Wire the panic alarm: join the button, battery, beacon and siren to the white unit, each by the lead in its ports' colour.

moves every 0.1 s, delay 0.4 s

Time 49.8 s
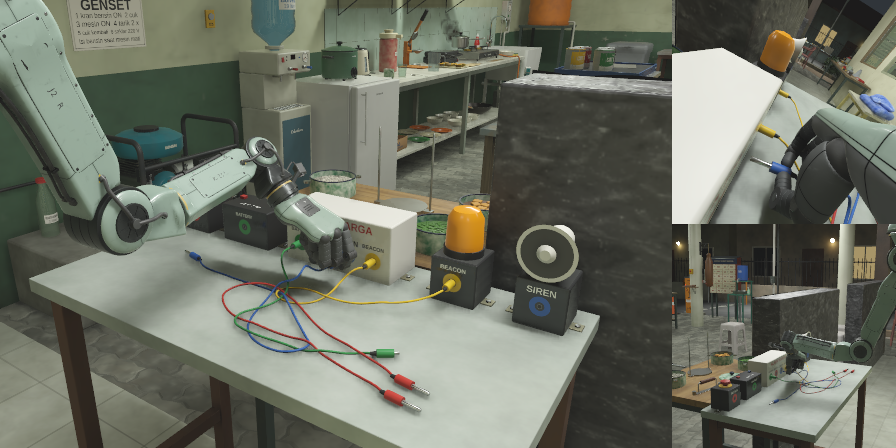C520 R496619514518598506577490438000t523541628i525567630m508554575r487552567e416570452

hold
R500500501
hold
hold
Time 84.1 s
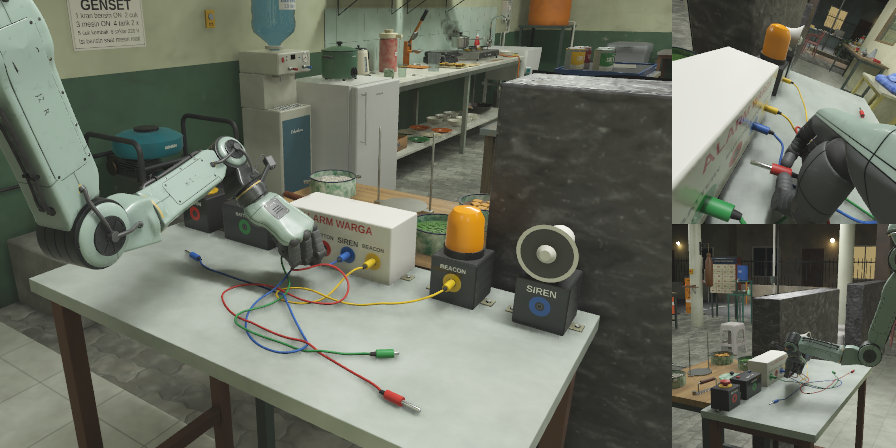C520 R482619520518596522578500438000t521542629i525567631m508554575r486552567e409573445

R502500503502501498500
R502500502502500498500
R502500501
R501499501501500500500
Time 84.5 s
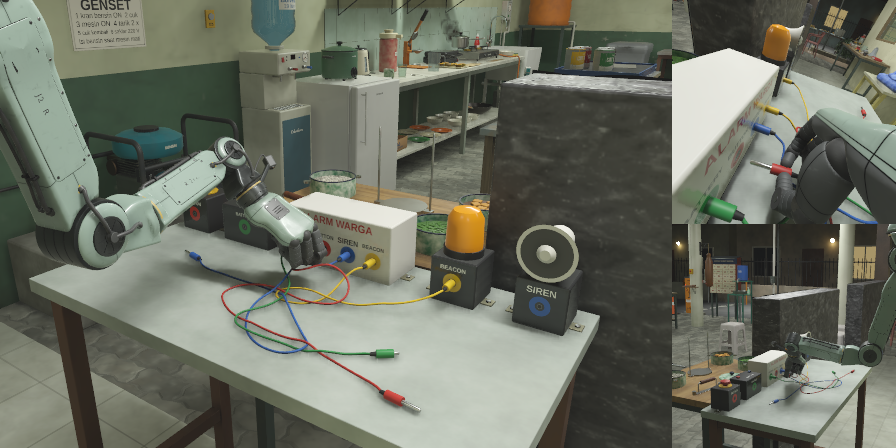C520 R482619521519595524578500438000t521542629i525567631m508554575r486552567e409573445

hold
hold
hold
R502500502
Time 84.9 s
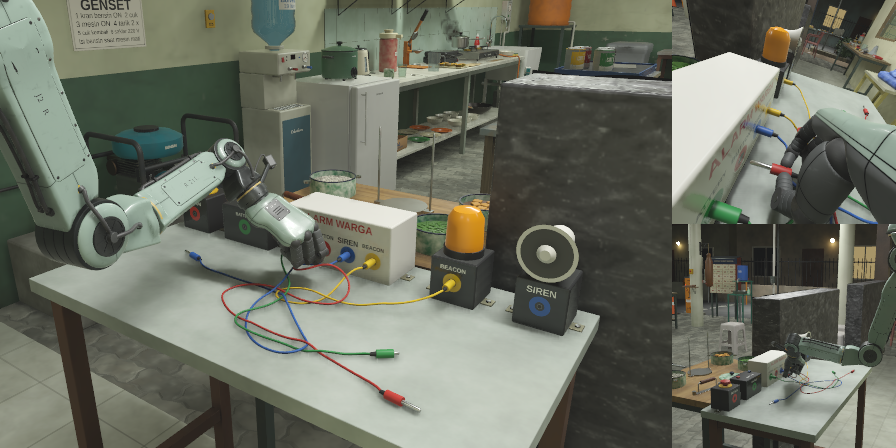C520 R483619522521594526578500437000t521542629i525567631m508554575r486552567e409573445

R504500505
R505500507
R504500507
R504500506
R503500505
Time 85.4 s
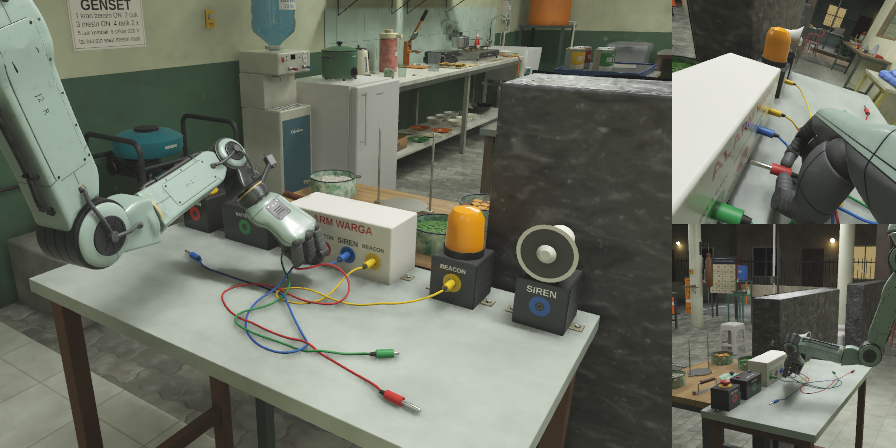C520 R483619523521594527578500437000t521542629i525567631m508554575r486552567e409573445

R502499503
hold
hold
R502500504
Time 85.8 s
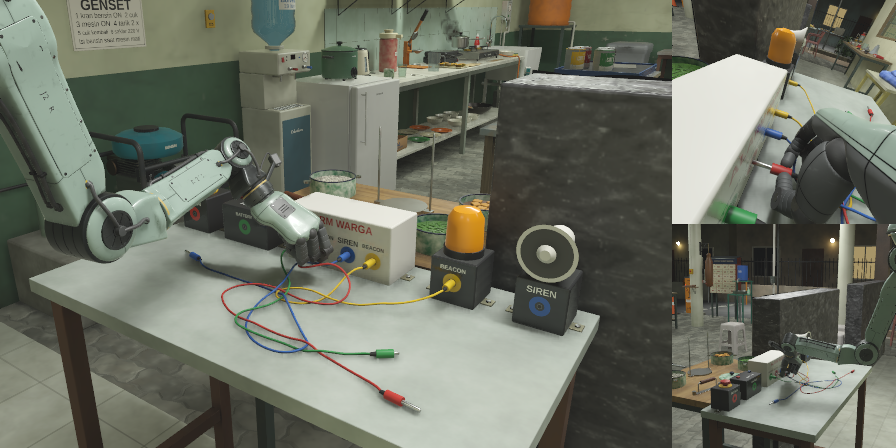C520 R485619526521594527578500437000t521542629i525567631m508554575r486552567e410572449

R504500507
R505500507
R505499507t503518491i503483490
R504500507t504521489i504481488
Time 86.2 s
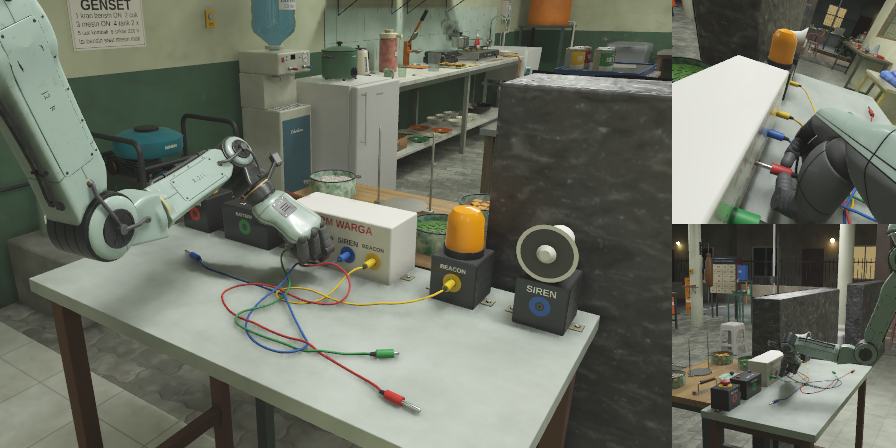C520 R486619527521594527578500437000t521542629i525567631m508554575r486552567e411571449

R503500506501501500500t504523487i504478486
R504500508t505526485i504476484
R505500509500501500500t506528482i505474481
R506500510t507529482i506473480
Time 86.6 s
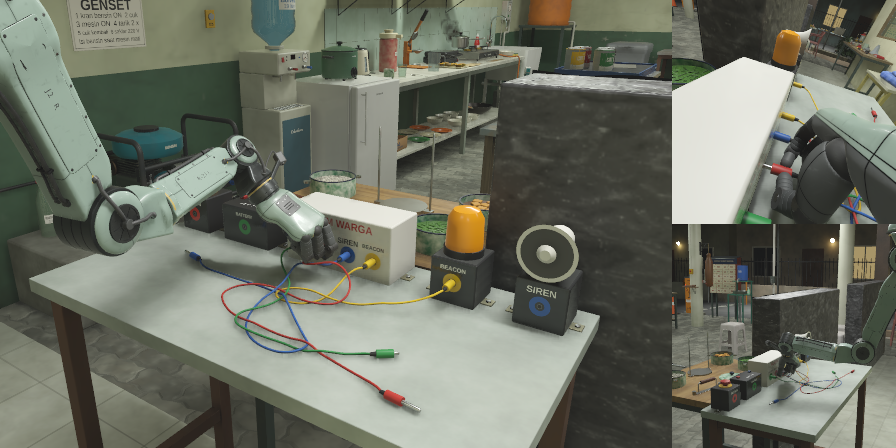C520 R487619529521594526578500437000t521542629i526567631m508554575r486552567e412570452

R507500511
R506500510500501500500
R505500509
hold
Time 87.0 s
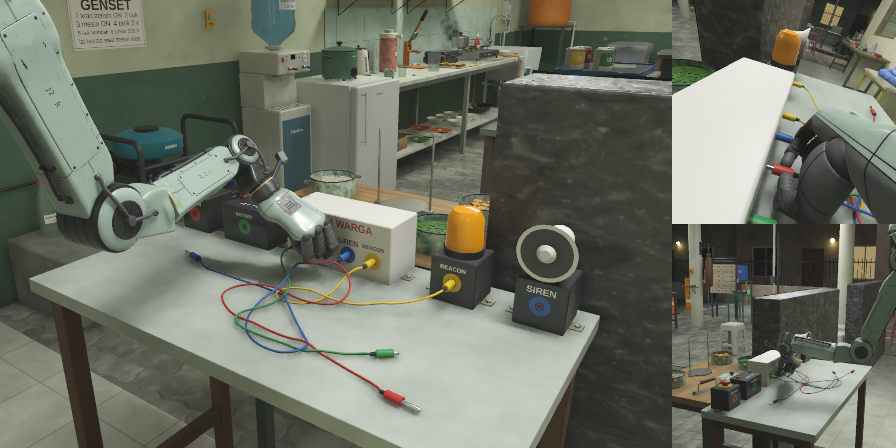C520 R488619530522594527576501436000t519543629i525567631m508554575r486552567e413570454

hold
R503500505t506522487i505478486
R502500503t502508496i502492496
R501500503t500499500i500500501
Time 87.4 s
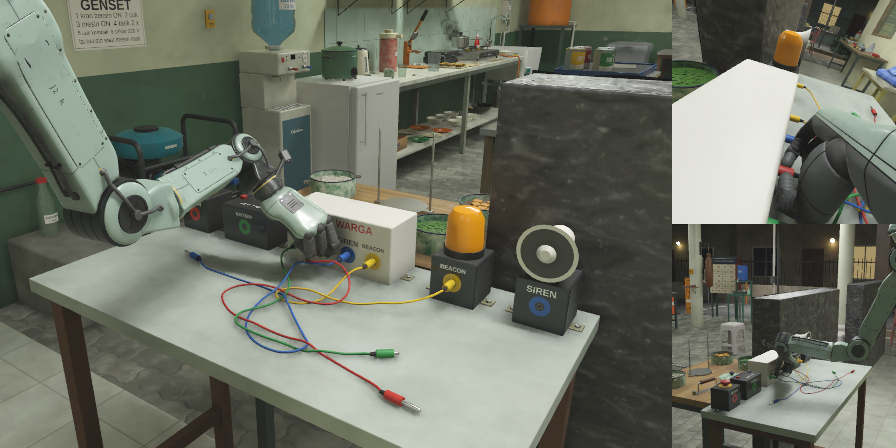C520 R489619532522594526576500434000t519543628i524567631m508554575r486552567e414568457

Ri500501500
Rt500499500
R500500501i500500499
R499490499t501497500i500502499
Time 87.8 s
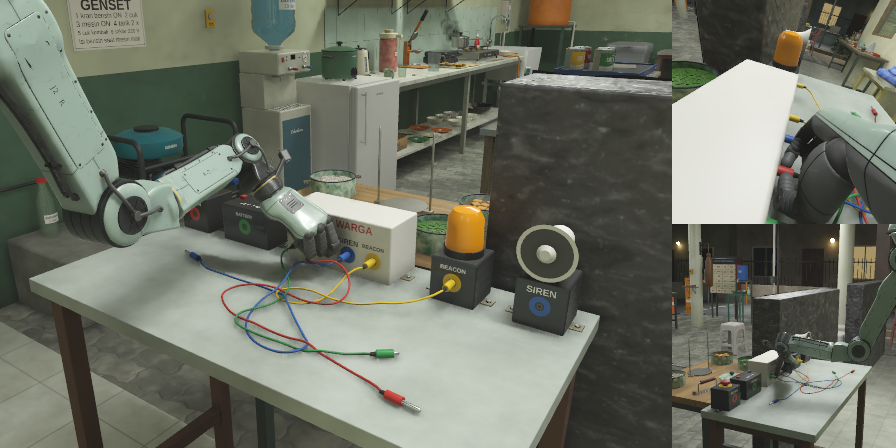C520 R489619532522594527576500435000t519542629i525567631m508554575r486552567e414569456

R498481496500501500500t502493500i499508499m500499504r500498503
R500478484500505500500t502492501i498510499m500498508r500497507
R503481471499509500500t502495500i499507500m500498509r500497508
R507489460499513500500t502500500i500502500m500499508r500498508
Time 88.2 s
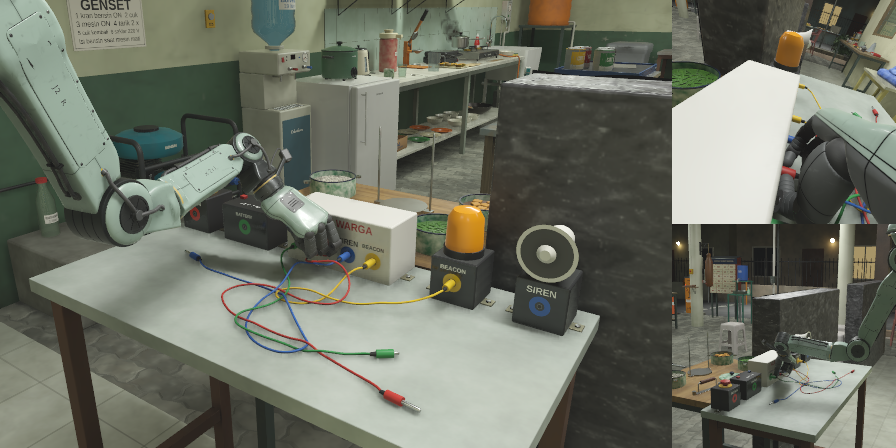C520 R489618533522594526576501435002t518541629i524570632m508554575r486552567e414568456

R511496453500517500500m500500506
R512501449500518500500t501501500r500500503
R512502449499518500500
R512504449499518500500m500500501r500500501
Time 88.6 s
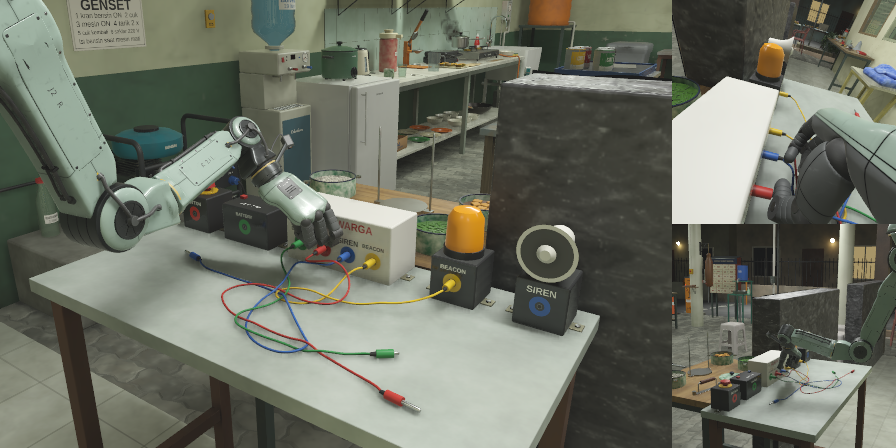C520 R490609523525594524569500428013t521533629i523579631m508552584r486549575e414570454

R512505449499518500500
R512507449499518500500
R512508450499518500500
R511510450499518500500
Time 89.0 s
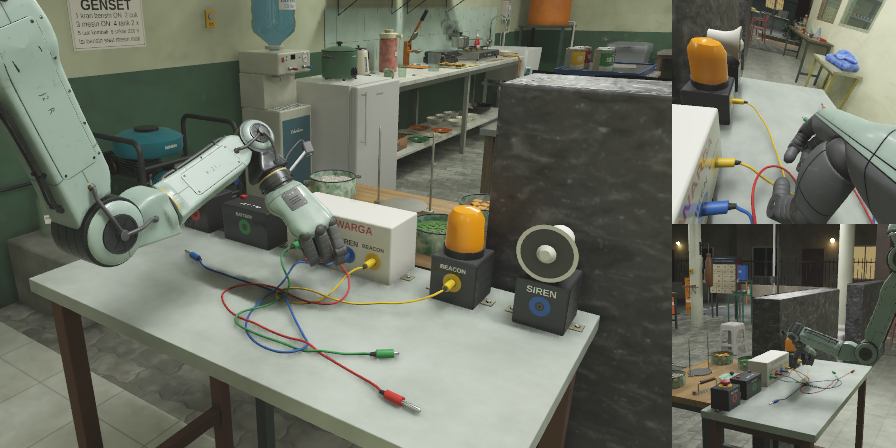C520 R496609501530594517547501412012t522535629i523579631m508552589r486548579e414572446

R511511451499518500500
R511511454499517500500
R511510458499515500500
R508507467499512499500
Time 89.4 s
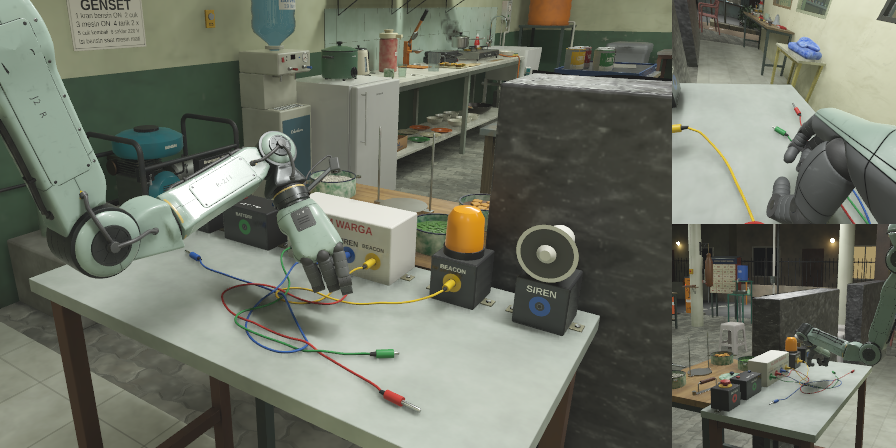C520 R502613478533594508522501402012t522535629i523579631m508552589r486548579e414573440

R505505477499508499500
R503503488499504500500
hold
hold
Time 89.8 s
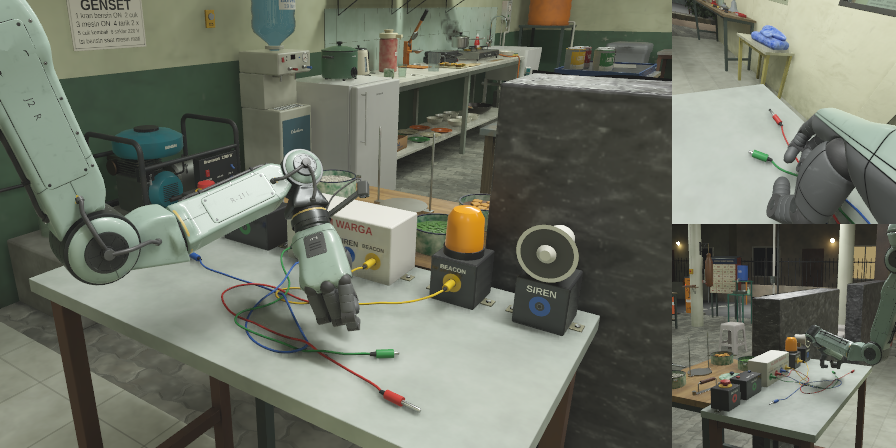C520 R507617458534594500498501400012t522535629i523579631m508552589r486548579e416573437

hold
R506505498i500499500
R513510496500499500500t500504499i500496499m500500499r500500499
R516512495t500501500i500499500m500501500r500500501
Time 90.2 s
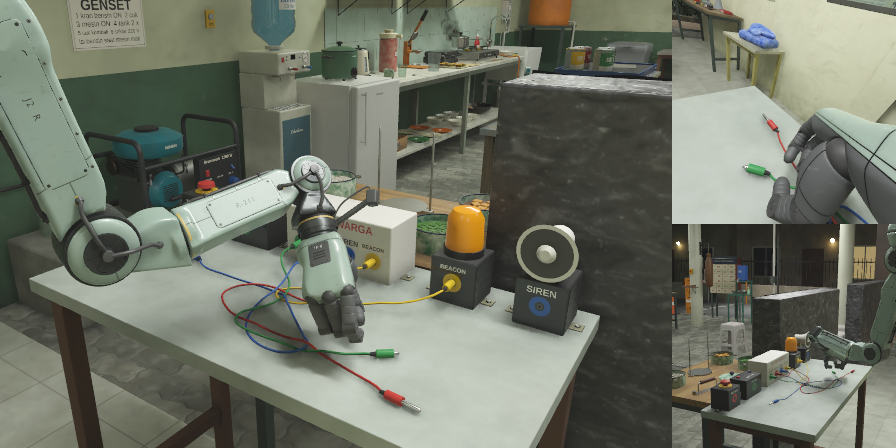C520 R508618453534594497492500400012t522535629i523579631m508552589r486548579e417573436

R515513495500499500500t500503499i500497499r501500500
R510513497t501506498i501494498m500500497r500501497
R506512499t500499500i500499500m500500501r500501500
R503511499i500502501r500500501
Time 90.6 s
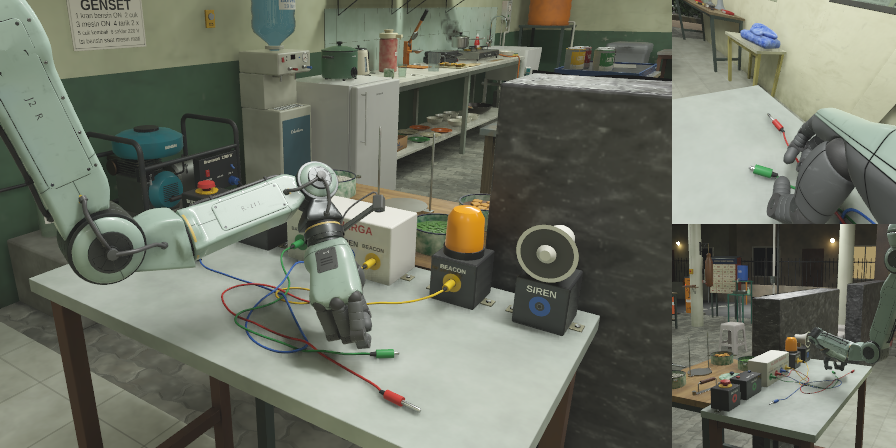C520 R512621452534594497493500400009t522536628i523576630m508552589r486548579e419573436

R502510499
R501506500
hold
Rt500500501
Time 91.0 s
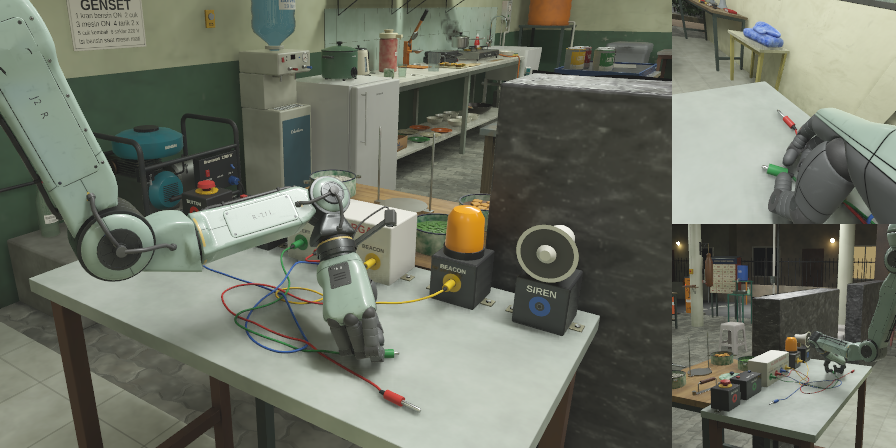C520 R516627451534594498494500400005t523539628i524574630m508552588r487549578e422572437

hold
Ri500499500
R500502500t500504500i500495500
hold
R500502499i500495500
Ri500495500
hold
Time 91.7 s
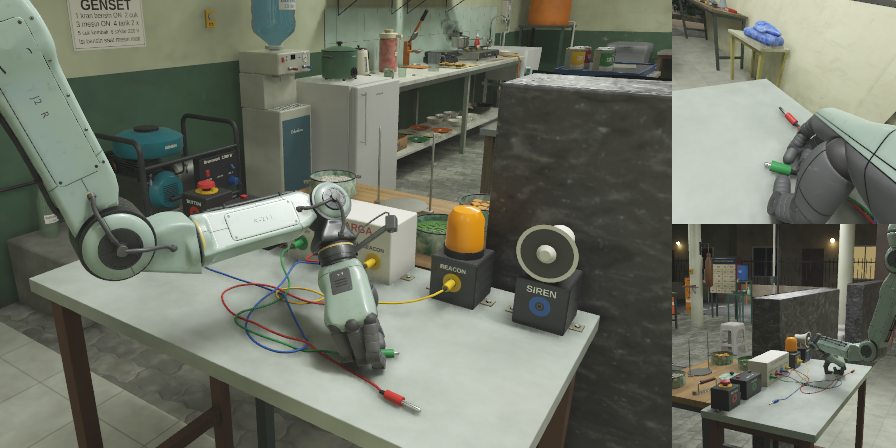C520 R516629451534594498494500400008t523537628i524576630m508553590r487549580e422572437

Rt500502499i501496498m500500499
Rt501514493i503487492m500500496r500500497
R500500500t503523486i505479485r500500496
R500491500t503525485i505477484m500500496
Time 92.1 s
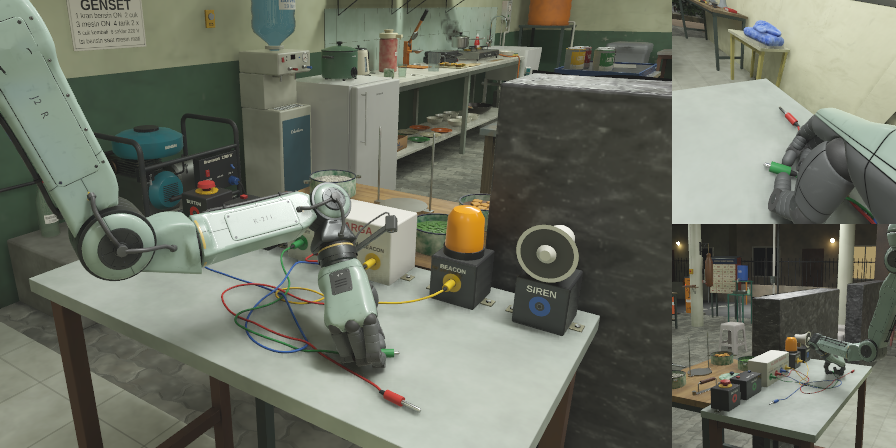C520 R516629451534594498494500400002t523540628i524570631m508553590r487549580e422572437

R499480501500499500500t503525486i504477486m500500496r500500497
R495472506500497500500t502521489i504481489m500500496r500500497
R488471514500494500500t501517491i503484491m500500496r500500497
R479480525500489500500t502516492i503485492m500500496r500500497
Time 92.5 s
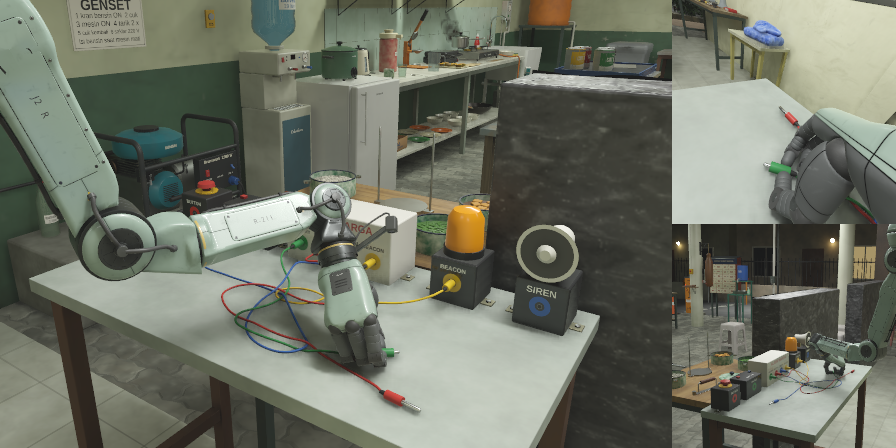C520 R516629451534594498494500400000t523542627i525567629m508553587r487549577e422572437

R470491535500485501500t502519490i503483490m500500496r500501497
R466496539500484501500t503522487i504480487m500500497r500501497
R466496539500483501500t503524485i505478485m500501497r500501497
R467496539500483501500t504526483i505476483
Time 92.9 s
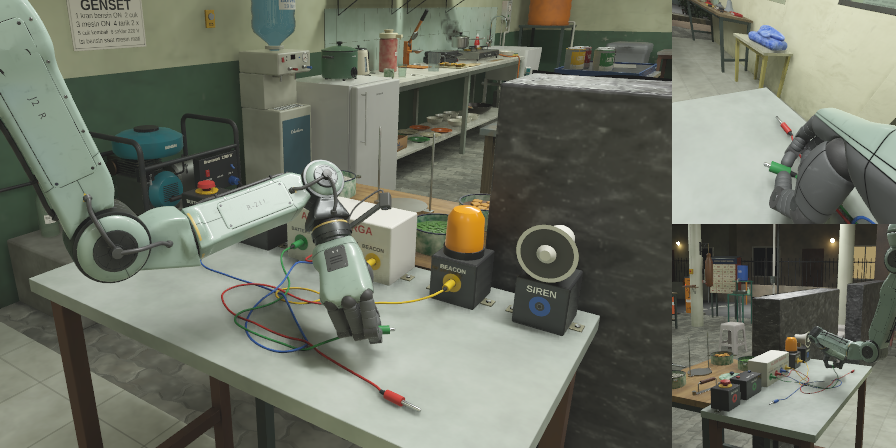C520 R513618454534594500499500400000t523542628i525567630m508553582r487549573e420573437

R467497540500483501500m500501498r499501498
R466497540500483501500r499502499
R466498540500484502500
R466498540500485502500
